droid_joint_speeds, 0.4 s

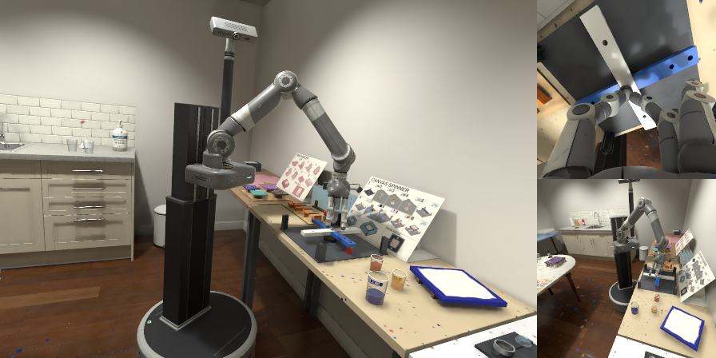R joints -45 39 -27 105 12 49 56, 552 213 113, 0 0 -100, 43 -90 0, 5, tips 0 -13 176, 30 103 173, 0 15 178, -30 95 176. Torso joints 811. Base. Camera 961 -1026 516, -51 83 -20, 84 54 10

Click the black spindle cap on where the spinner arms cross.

[0.04, 0.02, 0.02, -0.01, 0.01, -0.01, -0.05, 1.00, 0.000, 0.000, 0.000, 0.000, 0.000, 0.000, 0.000, 0.000, 0.000, 0.000, 0.000, 0.000, 0.000, 0.000, 0.000, 0.000]
